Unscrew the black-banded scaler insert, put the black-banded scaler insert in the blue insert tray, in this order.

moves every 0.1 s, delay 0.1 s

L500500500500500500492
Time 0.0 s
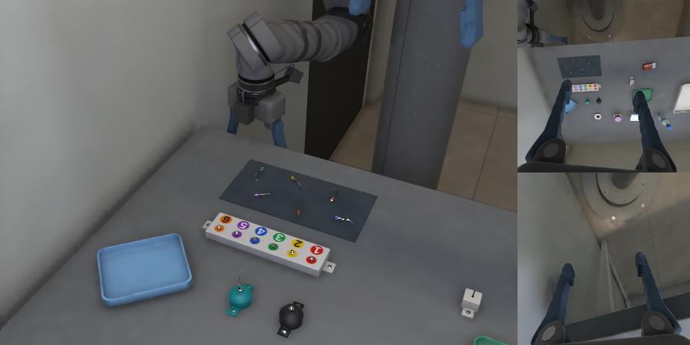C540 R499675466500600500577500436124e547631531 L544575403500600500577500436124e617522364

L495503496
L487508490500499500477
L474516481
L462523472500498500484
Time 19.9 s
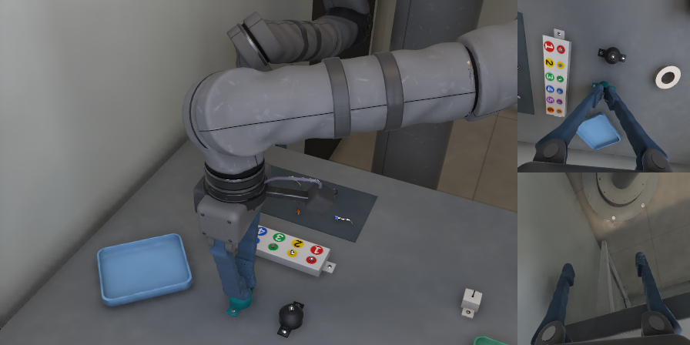C540 R499675466500600500577500436124e547631531 L493645366500600500481500402004e575569380

hold
hold
hold
hold
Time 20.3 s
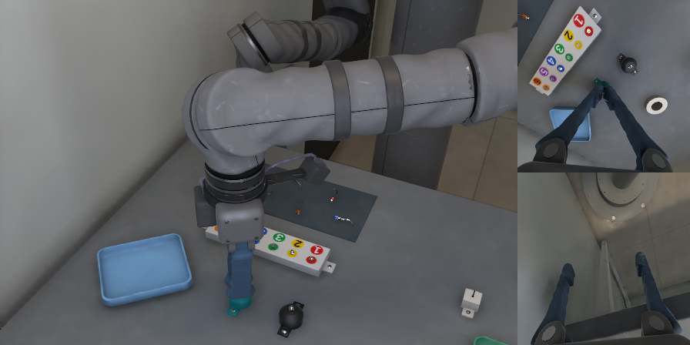C540 R499675466500600500577500436124e547631531 L493645366500600500515500401004e575570380

hold
L500499500500500500510
L500500500500503500508
L500500500500523500500
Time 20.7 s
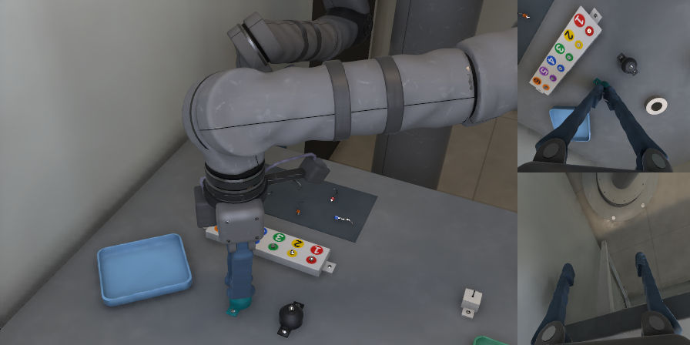C540 R499675466500600500577500436124e547631531 L493645366500600500515500401004e575570380

L500500500500545500500e501496498
L500500500500562500500
L500500500500569500500
L500500500500571500500
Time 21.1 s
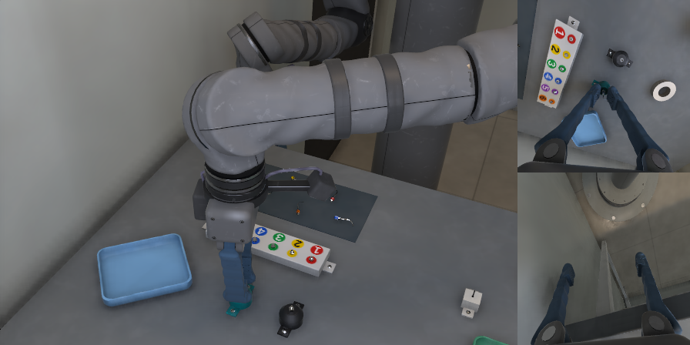C540 R499675466500600500577500436124e547631531 L493645366500600500466500406014e575568380

L501500500500572500500
L500500500500572500500
L500500500500572500500
L500500500500572500500
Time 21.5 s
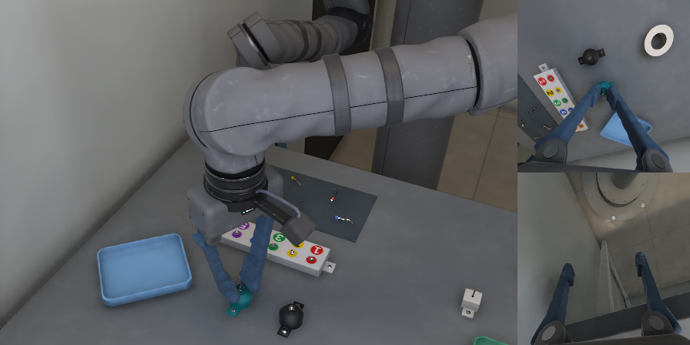C540 R499675466500600500577500436124e548631531 L493645366500600500408500462014e574564379

L500500500500572500500
L500500500500572500500
L500500499500571500500
L500500500501571500500
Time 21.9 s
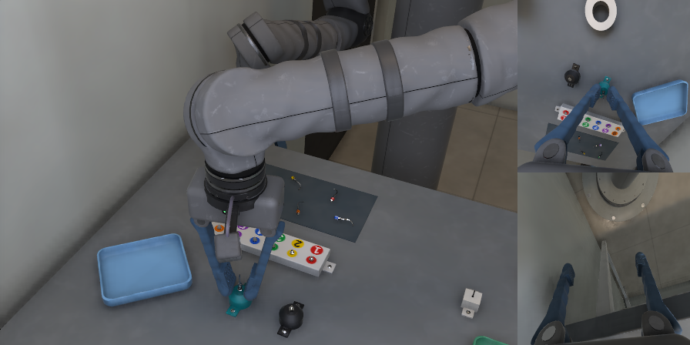C540 R499675466500600500577500436124e547631531 L493645366500600500409500542014e574560378

L500500500501572500500
L500500500500572500500
L500500500500572500500
L500500500500572500500
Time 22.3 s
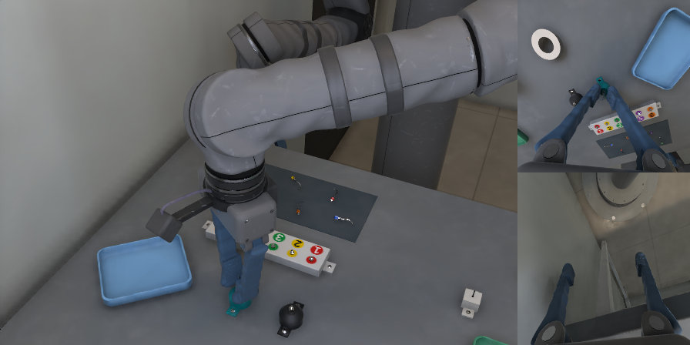C540 R499675466500600500577500436124e547631531 L494645366500600500469500595014e573557378

L500499500500572500500e499495500
L500500500500572500500
L500500500500572500500
L500500500500572500500
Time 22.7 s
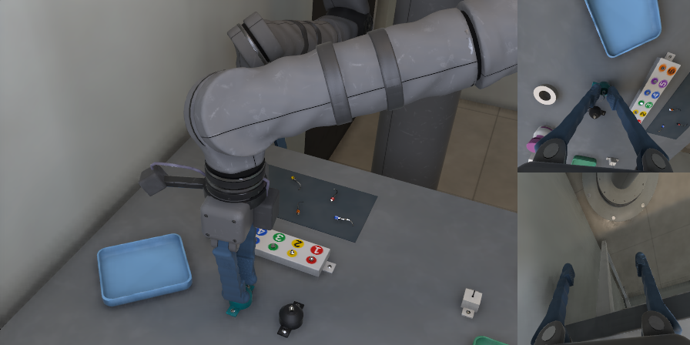C540 R499675466500600500577500436124e547631531 L494645366500600500549500587014e573555378

L500500500500572500500
L500500500501571500500
L500500500501571500500
L500500500500572500500
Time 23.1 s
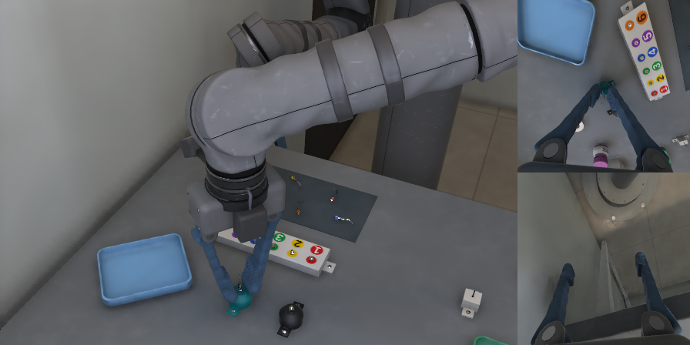C540 R499675466500600500577500436124e547631531 L493645366500600500597500523014e572553378

L500500500500569500486
L500500500500552500500
L500500500500532500500
hold
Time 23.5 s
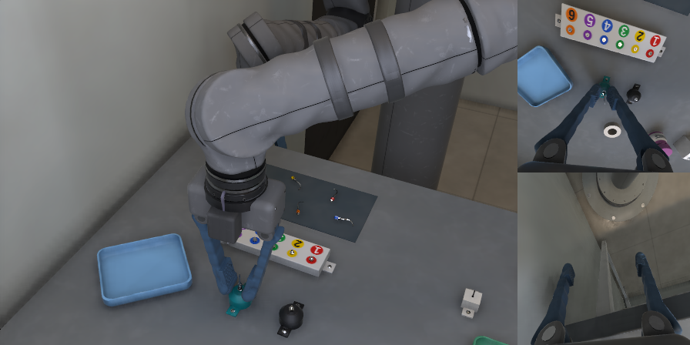C540 R499675466500600500577500436124e547631531 L493645366500600500588500453004e571552378

L500500500500501500500
L500500500500478500500
L500500500500455500500
L500500500500437500500
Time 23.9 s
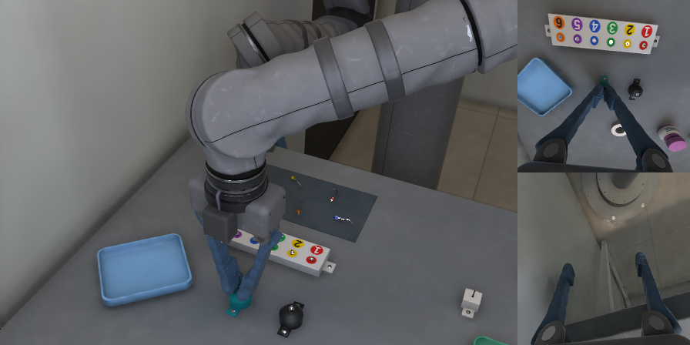C540 R499675466500600500577500436124e547631531 L493645366500600500591500458004e572552378

L500500500500430500500
L500500500500428500500e502509500
L500500500500428500500
L500500500500428500500
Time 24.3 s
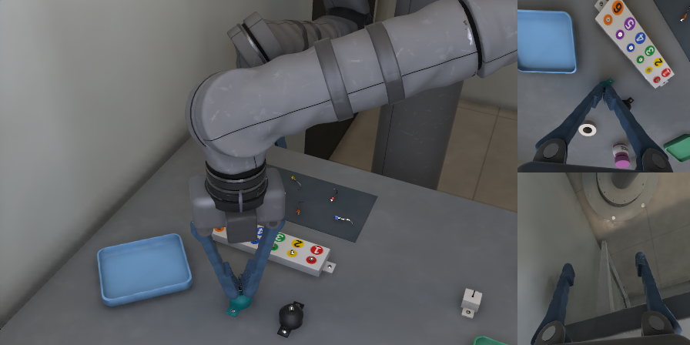C540 R499675466500600500577500436124e548631531 L494645366500600500594500535004e572554378

L499500500500428500500
L499500500500427500500
L499500500500427500500
L499500500500427501500
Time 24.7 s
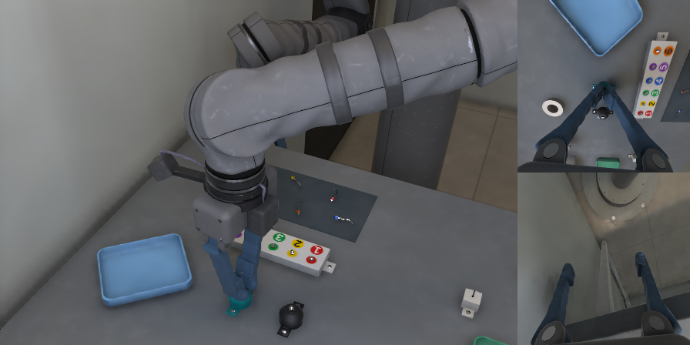C540 R499675466500600500577500436124e547631531 L494645366501600500537500593004e573556378

L499500500500428501500
L499500500500428500500
L499500500500428500500
L499500500500427500500
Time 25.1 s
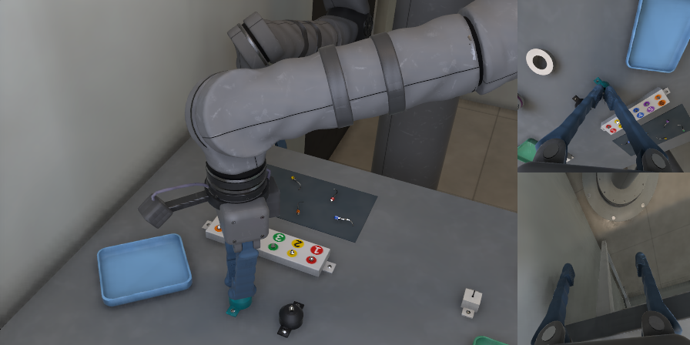C540 R499675466500600500577500436124e548631531 L494645366500600500456500590004e573558378

L499499499500427500500e503512501
L499499499500428500500
L499499499500428500500
L499498499499428500500
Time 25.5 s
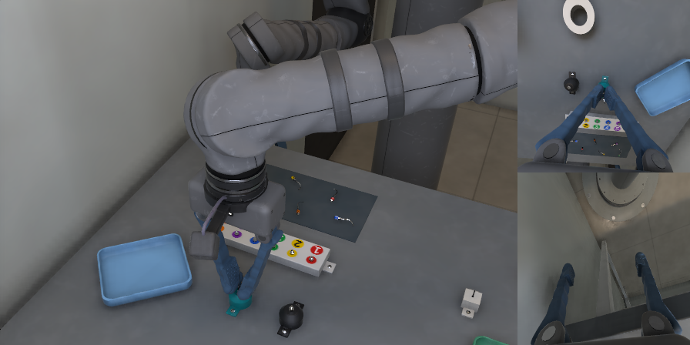C540 R499675466500600500577500436124e548631531 L494645367500600501404500528004e574562378

L499498499499427500500
L500498499500427500500
L500497499500427500500
L500497499500428500500
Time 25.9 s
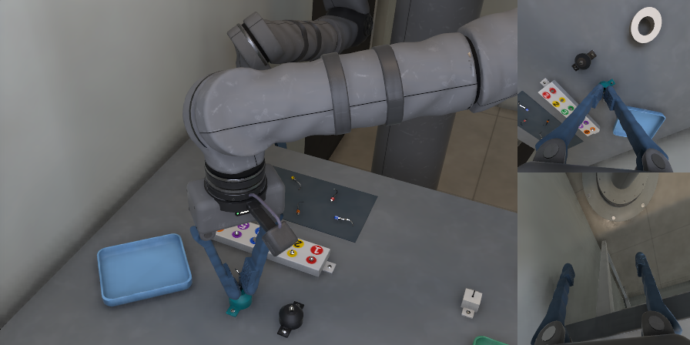C540 R499675466500600500577500436124e548631531 L494645366500600500415500448004e575565379

L500497499500428500500
L500497499500428500500
L500497500500431500500
L500497500500450500500
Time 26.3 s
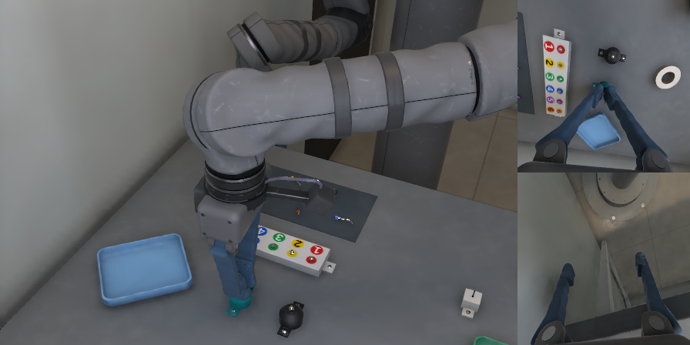C540 R499675466500600500577500436124e547631531 L493645366500600500481500402004e575569380

hold
L500497500500490500500
hold
hold
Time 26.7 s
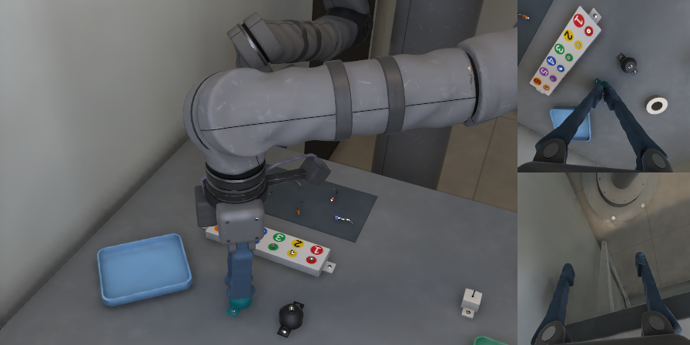C540 R499675466500600500577500436124e548631531 L493645366500600500515500401004e575570380

hold
L500499500500500500510
L500499500500504500508
L500500500500523500500
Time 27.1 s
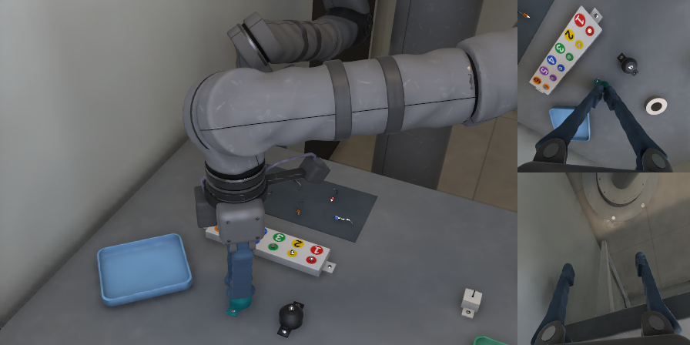C540 R499675466500600500577500436124e548631531 L493645366500600500515500401004e575570380

L500500500500545500500
L501502500500562500500
L500501500500569500500
L501501500500571500500e500492498
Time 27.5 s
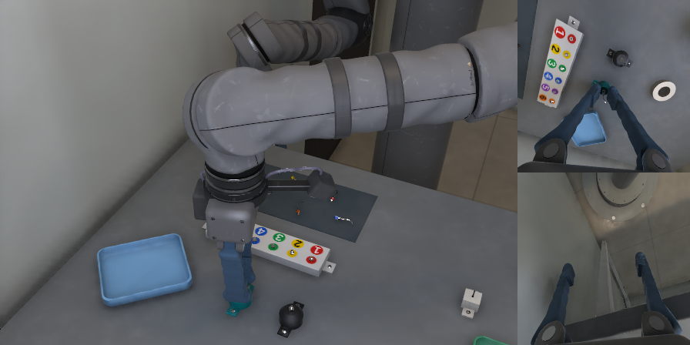C540 R499675466500600500577500436124e548631531 L493645366500600500466500406014e575567379

L500500500500572500500
L500500500500572500500
L500500500500572500500
L500500500500572500500
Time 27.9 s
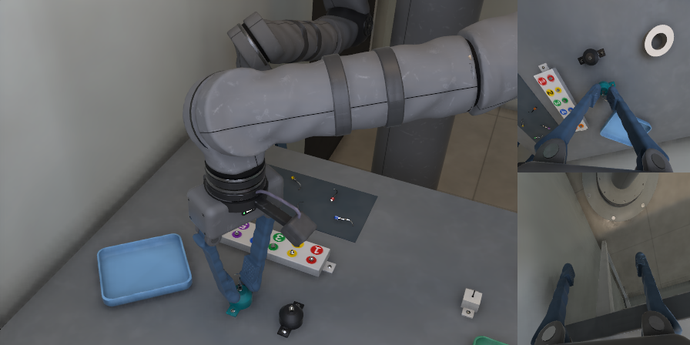C540 R499675466500600500577500436124e548631531 L493645366500600500408500461014e574564379

L500499500500572500500
L500500500500572500500
L500500500500572500500
L500500500500572500500
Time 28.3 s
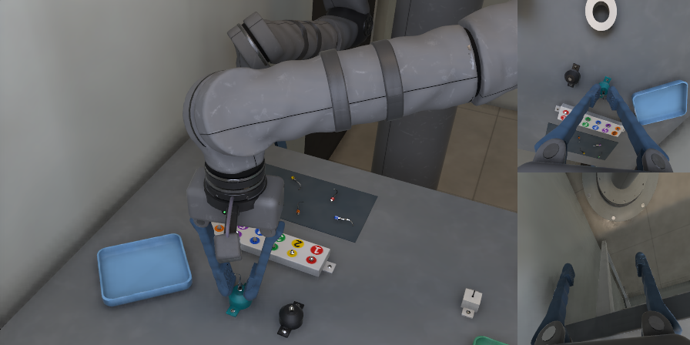C540 R499675466500600500577500436124e548631531 L493645366500600500409500542014e574560378

L500500500500572500500
L500499500500572500500
L500500500501572500500
L500500500501571500500
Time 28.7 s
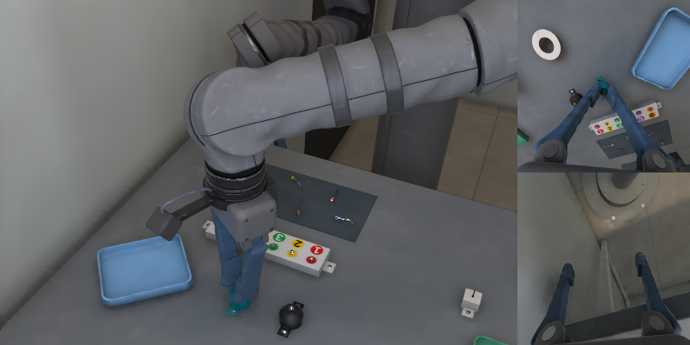C540 R499675466500600500577500436124e548631531 L494645366500600500469500595014e573557378

L500500500500571500500
L500500500500572500500
L500500500500572500500
L500500500500572500500e499497500
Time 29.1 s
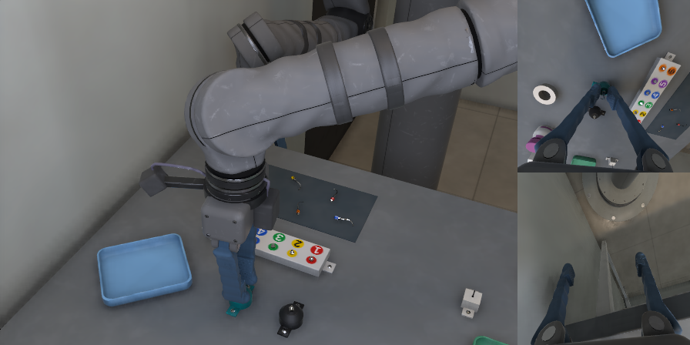C540 R499675466500600500577500436124e548631531 L493645366500600500549500587014e572554378

L500500500500572500500
L500500500500572500500
L500500500500572500500
L500500500500572500500
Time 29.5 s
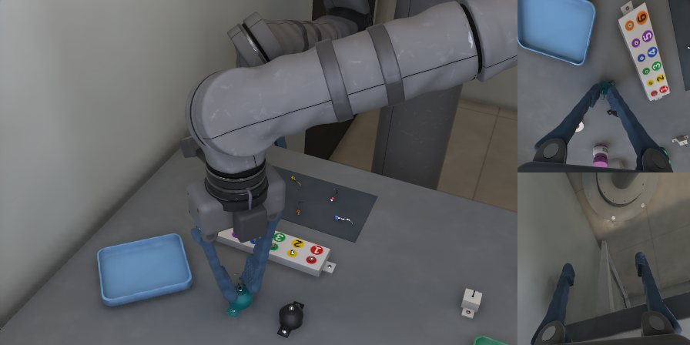C540 R499675466500600500577500436124e548631531 L493645366500600500597500523014e572553378

L500500500500568500486
L500500499500552500500
L500500500500532499500
hold
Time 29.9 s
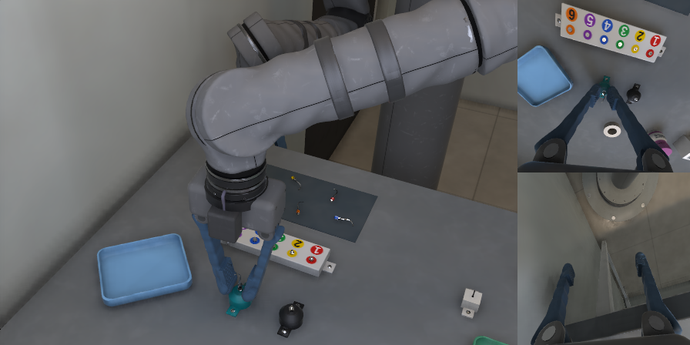C540 R499675466500600500577500436124e548631531 L493645366500600500587500450004e572551378

L500500500500501500500
L500500500500478500500
L500500500500455500500
L500500500500437500500
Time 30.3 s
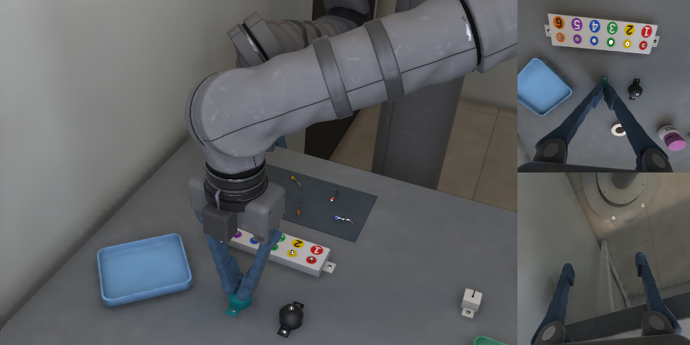C540 R499675466500600500577500436124e548631531 L493645366500600500591500458004e571552378

L500499500500430500500
L500499500500428500500
L500500500500428500500
L500500500500428500500e504509499
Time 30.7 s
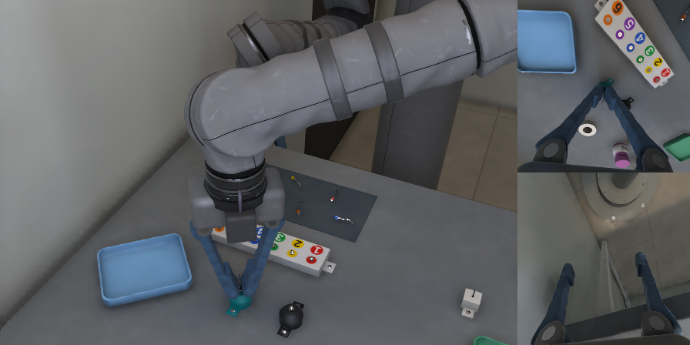C540 R499675466500600500577500436124e548631531 L494645366500600500594500535004e572553378

L499500500500428501500
L499500500500427501500
L499499500500427500500
L499499500500427500500
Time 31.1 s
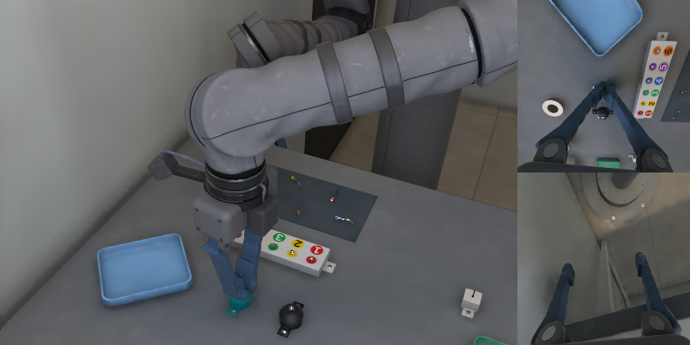C540 R499675466500600500577500436124e547631531 L494645366500600500537500593004e573556378

L499500500500428500500
L499500500500428500500
L499500500500428500500
L499500500499427500500
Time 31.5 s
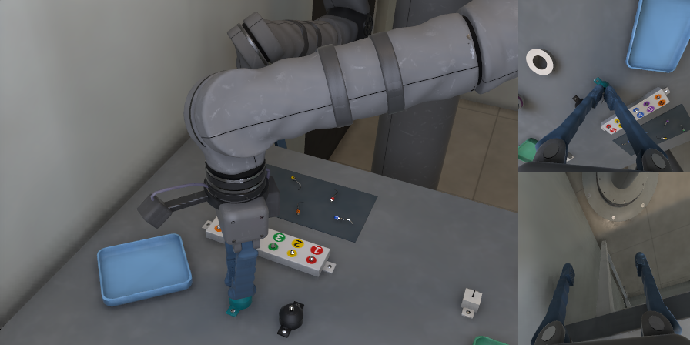C540 R499675466500600500577500436124e548631531 L494645366500600500456500590004e573558378

L499499499499427500500
L499499499499427500500e503512501
L499499499500428500500
L499498499500428501500
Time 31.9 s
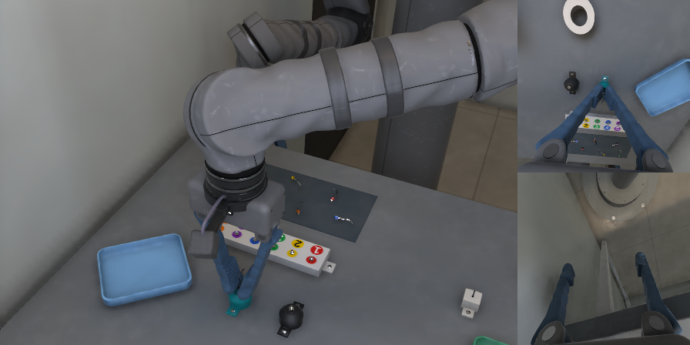C540 R499675466500600500577500436124e548631531 L494645366501600500404501528004e574562378

L499498499500428501500
L500498499500427500500
L500497499500427500500
L500497499500427500500
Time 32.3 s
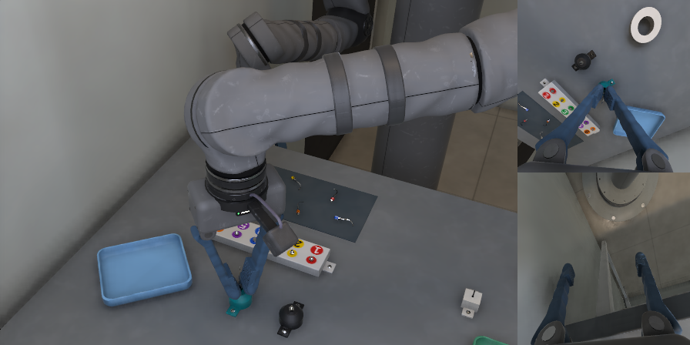C540 R499675466500600500577500436124e548631531 L494645366500600500415500448004e575565379

L500497499500428500500
L500497499500428500500
L500497500500431500500
L500497500500450500500
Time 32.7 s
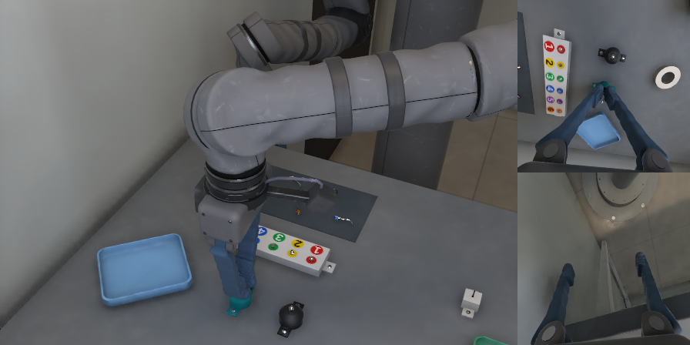C540 R499675466500600500577500436124e548631531 L493645366500600500481500402004e575569380

hold
L500497500500490500500
hold
hold
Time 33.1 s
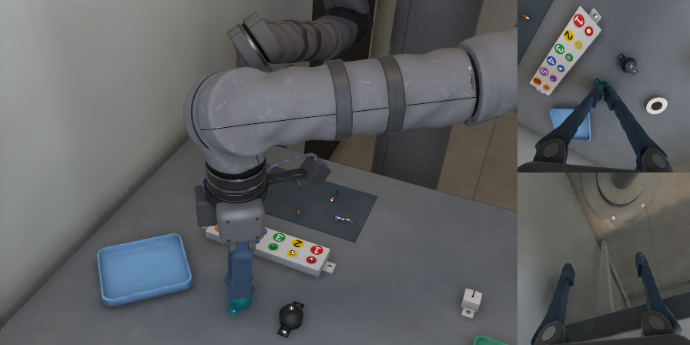C540 R499675466500600500577500436124e548631531 L493645366500600500515500401004e575570380

hold
L500499500500500500510
L500499500500504500508
L500500500500523500500
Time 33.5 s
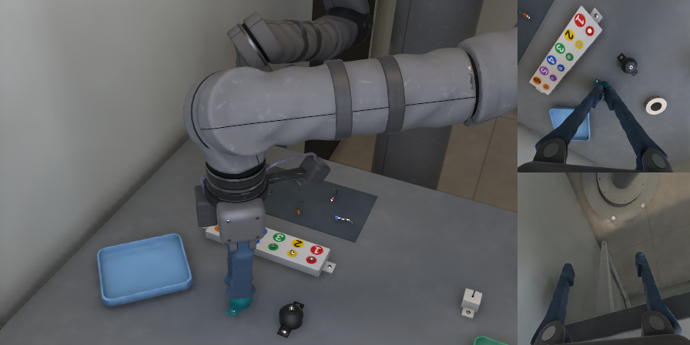C540 R499675466500600500577500436124e548631531 L493645366500600500515500401004e575570380

L500500500500545500500
L501501500500561500500
L500501500500567500500
L500500500500569500500
